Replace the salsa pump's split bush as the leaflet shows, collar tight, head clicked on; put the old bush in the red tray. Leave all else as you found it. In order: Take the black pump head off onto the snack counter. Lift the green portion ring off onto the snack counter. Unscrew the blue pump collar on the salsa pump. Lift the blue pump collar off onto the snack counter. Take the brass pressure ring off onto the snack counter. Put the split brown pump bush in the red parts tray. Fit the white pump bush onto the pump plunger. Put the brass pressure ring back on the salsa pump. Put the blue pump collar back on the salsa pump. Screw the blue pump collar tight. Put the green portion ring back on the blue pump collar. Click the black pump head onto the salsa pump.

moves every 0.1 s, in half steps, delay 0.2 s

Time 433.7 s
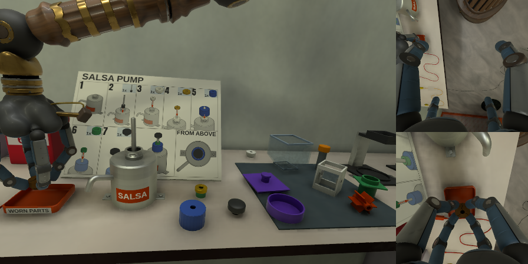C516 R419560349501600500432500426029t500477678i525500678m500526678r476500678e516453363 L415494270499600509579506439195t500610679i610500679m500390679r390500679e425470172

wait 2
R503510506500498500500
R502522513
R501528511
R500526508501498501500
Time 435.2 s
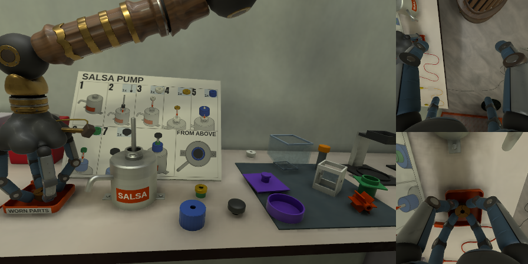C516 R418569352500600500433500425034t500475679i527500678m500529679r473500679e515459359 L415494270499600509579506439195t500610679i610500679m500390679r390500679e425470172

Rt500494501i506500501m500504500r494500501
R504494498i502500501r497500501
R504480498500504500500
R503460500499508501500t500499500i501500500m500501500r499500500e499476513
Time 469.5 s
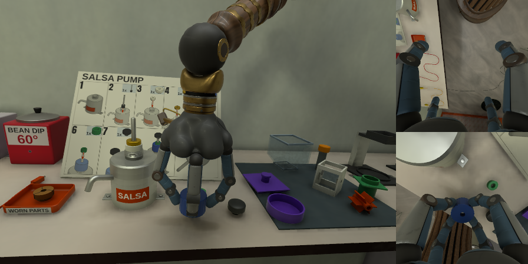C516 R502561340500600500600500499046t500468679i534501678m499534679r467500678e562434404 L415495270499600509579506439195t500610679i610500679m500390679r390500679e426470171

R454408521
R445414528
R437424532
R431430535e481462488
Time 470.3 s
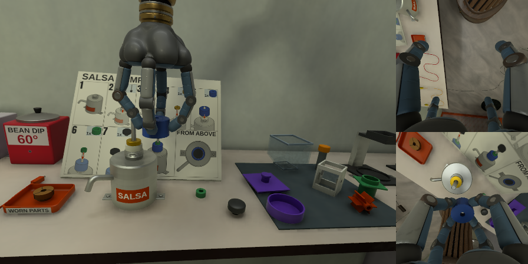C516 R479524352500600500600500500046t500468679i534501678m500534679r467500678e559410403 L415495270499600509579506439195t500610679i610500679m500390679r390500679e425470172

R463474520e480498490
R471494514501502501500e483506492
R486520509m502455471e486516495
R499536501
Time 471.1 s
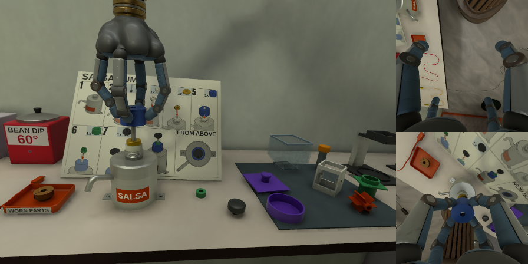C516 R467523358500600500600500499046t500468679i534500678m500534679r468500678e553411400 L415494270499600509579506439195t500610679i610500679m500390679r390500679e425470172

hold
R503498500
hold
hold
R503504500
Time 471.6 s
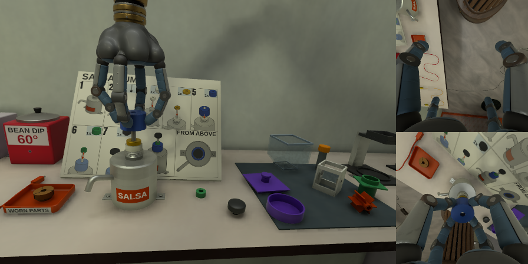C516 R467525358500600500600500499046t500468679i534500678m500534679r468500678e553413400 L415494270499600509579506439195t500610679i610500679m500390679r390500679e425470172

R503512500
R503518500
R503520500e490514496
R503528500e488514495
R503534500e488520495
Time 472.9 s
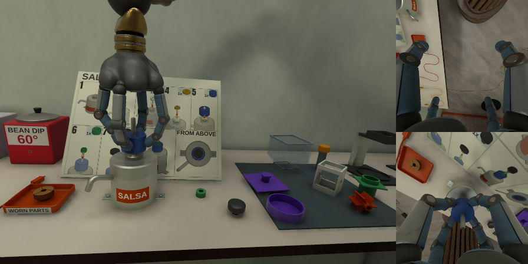C516 R467538359500600500599500486046t500468679i534500678m500534679r468500678e551421399 L415494270499600509579506439195t500610679i610500679m500390679r390500679e426470171

R504500501499594501500
R506500500500596500500e500506500
R506500500500596500500
R506500500500594500500e494504497
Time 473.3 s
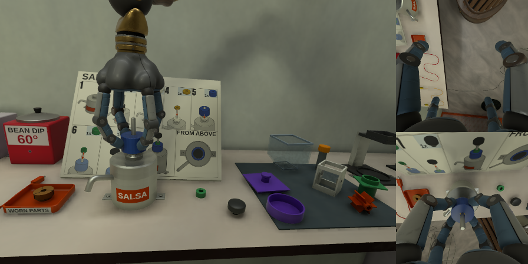C516 R467538359500600500566500425046t500468679i534500678m500534679r468500678e552421400 L415495270499600509579506439195t500610679i610500679m500390679r390500679e426470171

R506500500500594500500
R504500498500594500500e499504499 Le499500501
R506500497500596500500i457501473m500455472r541499473
R506500497500596500500e497506500
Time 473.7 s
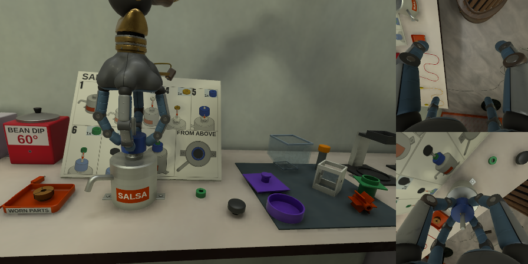C516 R467538359500600500499500400046t500468679i534500678m500534679r468500678e552422400 L415494270499600509579506439195t500610679i610500679m500390679r390500679e426470171

R506500497500594500500
R506500497500594500500e497506500
R506500497501594501500
R504500496501594501500e500504500
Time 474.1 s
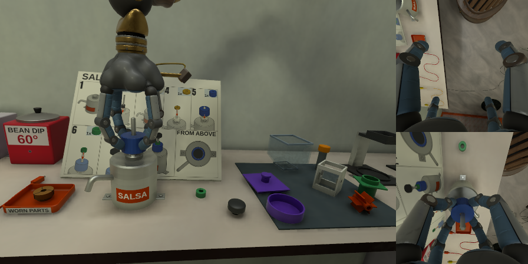C516 R467538359500600500433500426046t500468679i534501678m499534679r467500678e552423400 L415495270499600509579506439195t500610679i610500679m500390679r390500679e426470171

R504500496499594501500e494504497
R504500496499594501500
R503500497500596500500e494508497
R503500497500596500500
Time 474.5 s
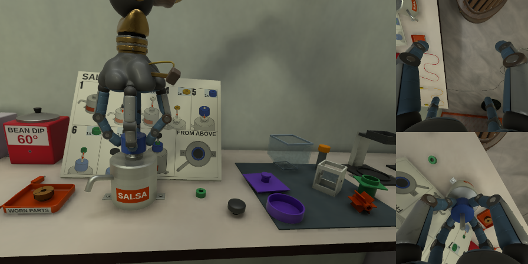C516 R467538359500600500401500489046t500468679i533501678m499534679r467500678e552423400 L415494270499600509579506439195t500610679i610500679m500390679r390500679e426470171

R503500497500594500500e500506500
R503500497500594500500
R503500497500594500500t500531482i458499473m502455472e499510499
R503500497500594500500e500506500
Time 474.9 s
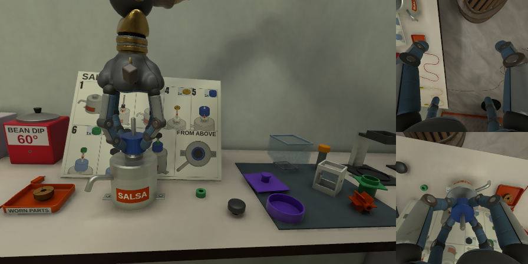C516 R467538359500600500418500558046t500468678i534501678m499534679r467500678e553424401 L415494270499600509579506439195t500610679i610500679m500390679r390500679e425471171

R501500496500596500500
R500498497500596500500e499512499
R501500499500594500500e499508499
R501500499501594501500
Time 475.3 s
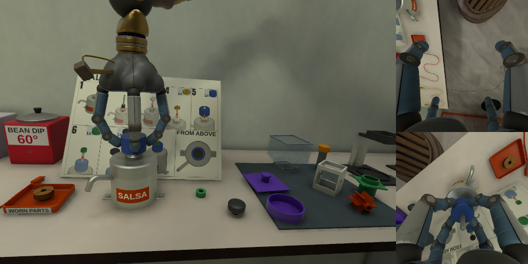C516 R467538358500600500477500597046t500468678i534501678m500534679r468500678e553426401 L415495270499600509579506439195t500610679i610500679m500390679r390500679e425471171

R501500499501594501500e499516499
R501500499500586500500e509538502
R501500499500552500500
hold
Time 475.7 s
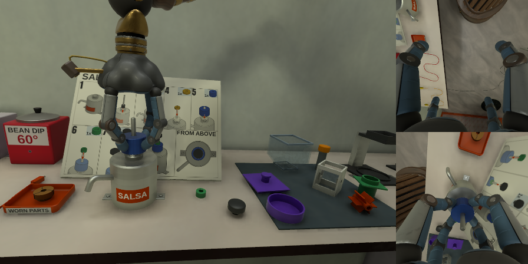C516 R467538358500600501539500592046t500468678i534501678m500534679r468500678e554428401 L415494270499600509579506439195t500610679i610500679m500390679r390500679e426470171

hold
hold
R503500500500496500500t500522489i468500483m501466483r531500483
R503500500500494500500t500507497i490500496m500489496r510500496
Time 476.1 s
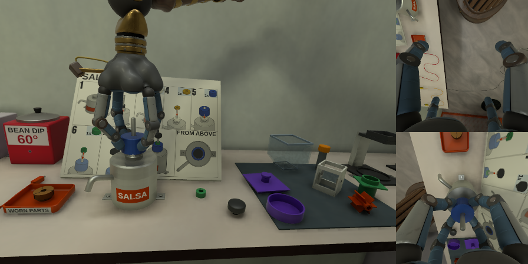C516 R467538358500600501566500575046t500468678i534501678m500534679r468500678e555432401 L415494270499600509579506439195t500610679i610500679m500390679r390500679e425470172

Rt500499500i501500500m500501500r499500500
R503500500500496500500t500499500r499500500
R503500500499488501500t500498500i501500500m500501500r499500500
R503500500499474501500t500498500i501500500m500501500r499500500
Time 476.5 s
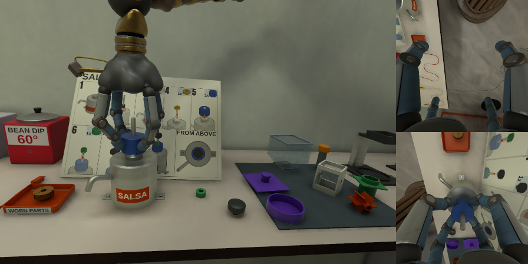C516 R467538358500600501565500576050t500466679i536501679m500536679r466500679e555432401 L415494270499600509579506439195t500610679i610500679m500390679r390500679e425471172

R503500500500446500500t500493500i506499500m501505500r494500500
R503500500500418500500t500493500i507499500m501506499r493500500e493498496
R503498500500408500500t500495500m501504499
R503498500500406500500i501500500r498500500e494490497
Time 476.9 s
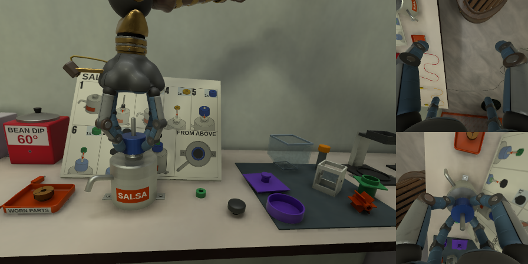C516 R467538358500600500539500592058t500461679i539501679m500539679r462500679e555432401 L415494270499600509579506439195t500610679i610500679m500390679r390500679e425471172

R504498498500408500500
R503496500500408500500e490486496
R503498500500408500500
R503498500500408500500e494494497
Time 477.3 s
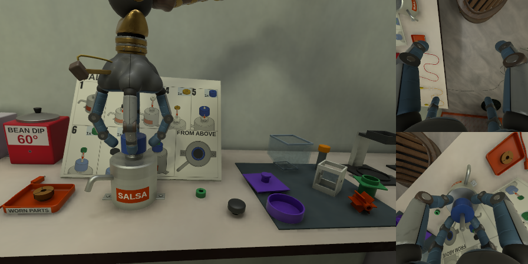C516 R467538358500600500469500595064t500458679i542500679m500542679r458500679e555430401 L415494270499600509579506439195t500610679i610500679m500390679r390500679e426470171

R504498501500408500500
R503498500500408500500e494496497
R503500500500408500500m500499500e494490497
R503498500500406500500
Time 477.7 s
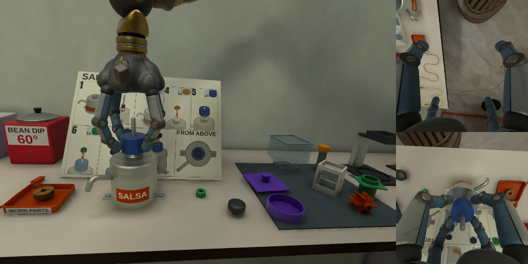C516 R467538359500600500420500560064t500458679i542500679m500542679r458500679e554428401 L415494270499600509579506439195t500610679i610500679m500390679r390500679e425470171

R503498500500406500500e494494497
R503498500500408500500
R503498500500408500500e493498496
R503498500500408500500
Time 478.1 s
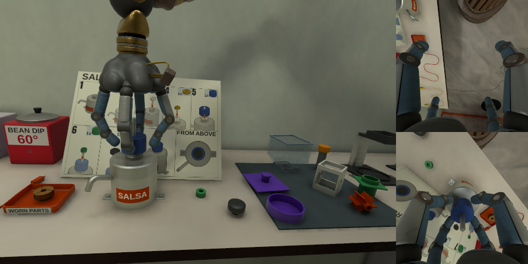C516 R467538359500600500400500492063t500458679i542500679m500541678r458500679e554426401 L415495270499600509579506439195t500610679i610500679m500390679r390500679e425471171

R501498501500408500500e493494496
R501500501500408500500
R501498501501408501500e494492497
R503500500501408501500
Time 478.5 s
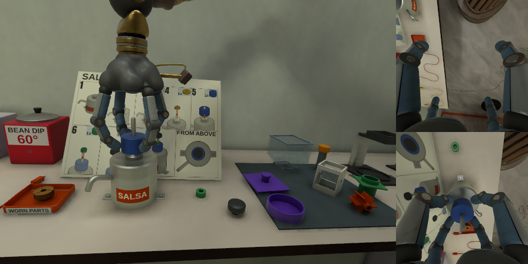C516 R467538359500600500436500423063t500458679i542500679m500541678r458500679e553425401 L415494270499600509579506439195t500610679i610500679m500390679r390500679e426470171

R501498499500408500500e493498496
R501498499500408500500
R501498499500408500500e494496497
R503498497500408500500
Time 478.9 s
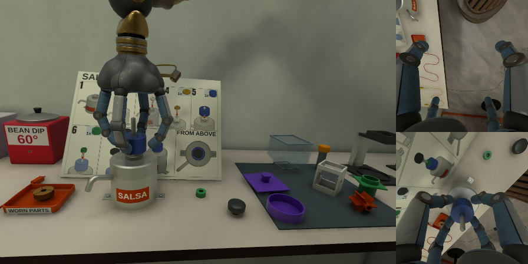C516 R467538359500600500501500400063t500458679i542500679m500541678r458500679e552424400 L415494270499600509579506439195t500610679i610500679m500390679r390500679e426470171

R501498499500408500500e494498497
R501498499500408500500
R501498499500408500500e494498497
R503498500500408500500t500505500i496500500m500496500r505500500
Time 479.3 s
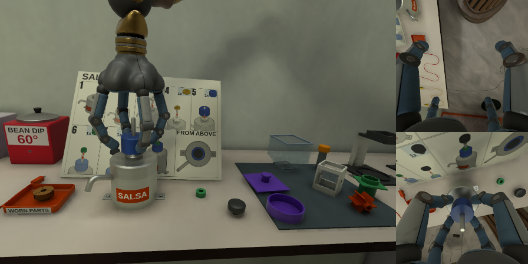C516 R467538359500600500566500425063t500458679i542500679m500541678r458500679e552423400 L415494270499600509579506439195t500610679i610500679m500390679r390500679e425470171

R503498500500406500500e497498497
R503500497500416500500t500505500i496500500m500496500
R503498497500452500500t500505500i496500500m500496500r505500500
R503498500499484501500t500505500i496500500m500496500r505500500e499498499
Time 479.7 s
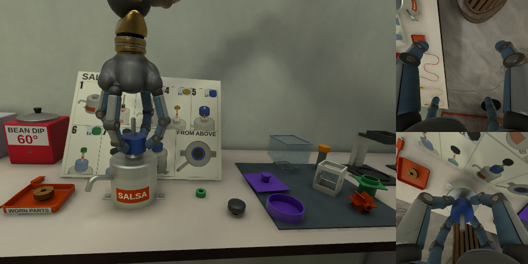C516 R467538359501600500597500477057t500462679i539500679m500539679r462500679e551422400 L415495270499600509579506439195t500610679i610500679m500390679r390500679e426470171

R503498500t500505500i496500500m500501500r505500500
Rt500507497i491499496m500490496r509500496
R503500500501510501500t500518490i474499487m501473487r526500486
R503500500501546501500t500529483i460499476m501459476r540500475
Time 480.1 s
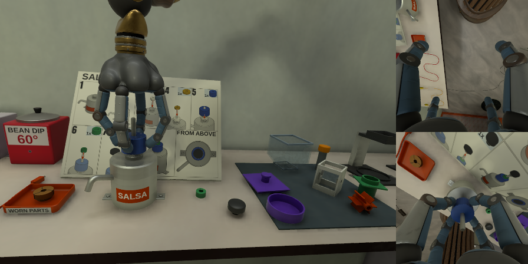C516 R467538359500600500600500499051t500466680i536501679m500537679r465500679e551422400 L415494270499600509579506439195t500610679i610500679m500390679r390500679e425470171

R503498500500580500500t500530482i458500474m500457473r542500473e500504500
R504496501500592500500i458501474m499458474r541499474
R504496501500594500500e497504500
R504496501500596500500i459502474
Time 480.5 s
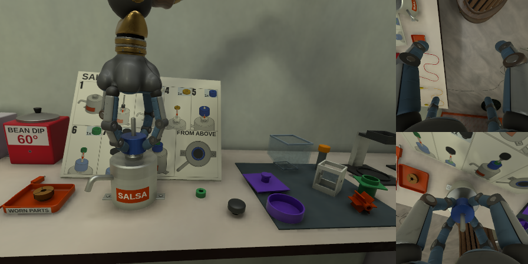C516 R467539359500600500591500459047t500468678i535499678m501535678r467501678e551422400 L415494270499600509579506439195t500610679i610500679m500390679r390500679e425470171

R504496501500596500500e500504500
R506496500500594500500
R506496500500594500500e500504500
R504496498500594500500
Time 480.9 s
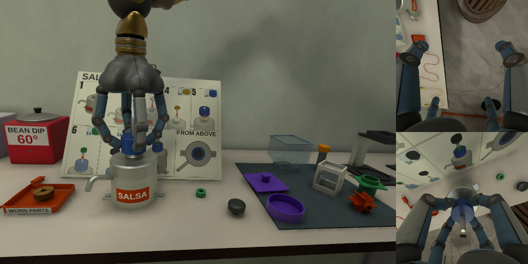C516 R467539359500600500541500409047t500468678i534500678m500535678r467501678e552423400 L415494270499600509579506439195t500610679i610500679m500390679r390500679e426470171

R504496498501594501500e500504500
R504496498501596501500e500500500
R504496498500596500500
R504496498500594500500e500504500
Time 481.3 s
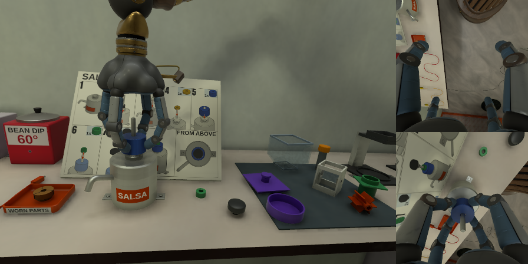C516 R467539359500600500471500404047t500468678i534500678m500535678r467501678e553424400 L415495270499600509579506439195t500610679i610500679m500390679r390500679e426470171

R504496498500594500500
R503496497500594500500e500504500
R503496497500594500500
R503496497500594500500i459503474r541498474e499508499
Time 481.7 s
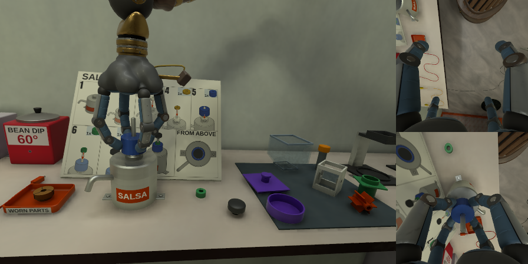C516 R467539359500600500415500448047t500468678i534500678m500535678r467501678e553426401 L415494270499600509579506439195t500610679i610500679m500390679r390500679e425470171

R503496497500596500500
R503496497500596500500e499508499
R503496497500594500500
R503496497500594500500e499508499
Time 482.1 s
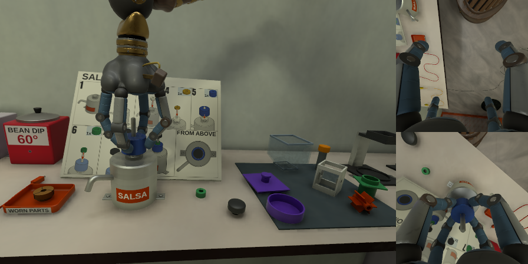C516 R467539359500600500400500509047t500468678i534500678m500535678r467501678e554427401 L415494270499600508579506439195t500610679i610500679m500390679r390500679e426470171

R501496499500594500500
R501496499500594500500e500506500
R501496499501596501500e507534501
R501496499500596500500
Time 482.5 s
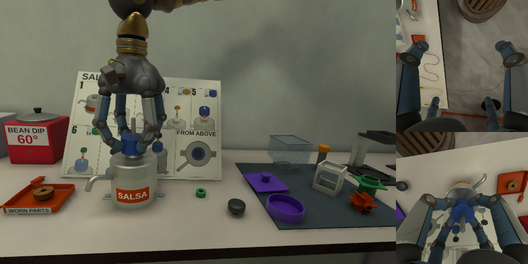C516 R467539359500600500438500578047t500468678i534500678m500535678r467500678e554429401 L415494270499600509579506439195t500610679i610500679m500390679r390500679e426470171

R501496499500594500500
R501496499500594500500
R500496500501596501500e506520500
R500496500501596501500e501514499
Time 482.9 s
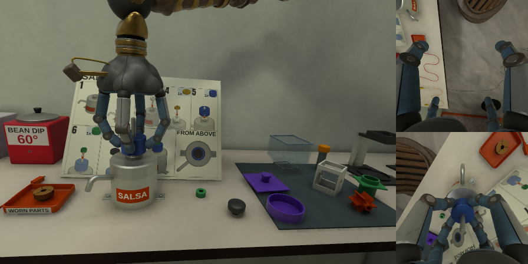C516 R467539358500600500506500600047t500468678i534501678m500535678r467501678e556436401 L415494270499600509579506439195t500610679i610500679m500390679r390500679e426470171

R501496501500582500500t500520490i472502485m500471485r528498485
R501496501500544500500t500505498i493500497m500492497r507500497
R503496500500510500500t500499500i501500500m500501500r499500500
Rt500499500i501500500
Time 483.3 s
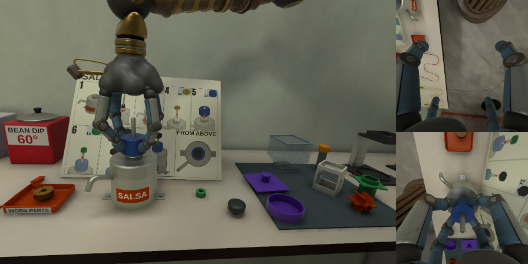C516 R467539358500600500564500577047t500468678i534500678m500535678r467500678e558440401 L415494270499600509579506439195t500610679i610500679m500390679r390500679e426470171

R503498500500494500500t500499500i501500500m500501500r499500500
R503498500500484500500t500498499i502500499m500502499r499500499
R504498498500468500500t500495500i505500500m501505500r495500500e497490500
R504498498500438500500t500494500i505500500m501505500r494500500
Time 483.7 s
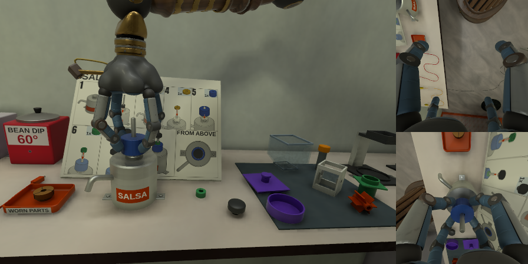C516 R467539359500600500563500578053t500465679i537500678m499538678r464500679e558441401 L415494270499600509579506439195t500610679i610500679m500390679r390500679e426470171

R504498498500414500500i503500501m501503501e493484499
R504500498500406500500r498500500e494480500
R503498500499406501500
R503498500500408500500m500499500e491488498
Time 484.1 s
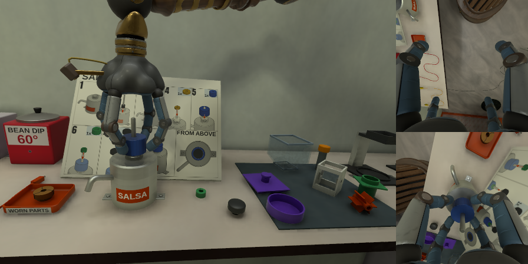C516 R467539359500600500517500599063t500459679i541500678m500542679r458500679e557438401 L415494270499600509579506439195t500610679i610500679m500390679r390500679e426470171

R503498500500408500500
R503498500500408500500e491484498
R504498501500408500500
R503498500500408500500e496490499
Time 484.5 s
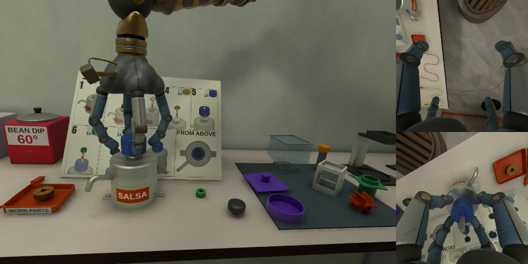C516 R467539358500600500448500586063t500459679i541500679m500542679r458500678e556435402 L415495270499600509579506439195t500610679i610500679m500390679r390500679e425470172

R503500500500408500500
R503498500500408500500e490486496
R503498500500408500500
R503496500500408500500
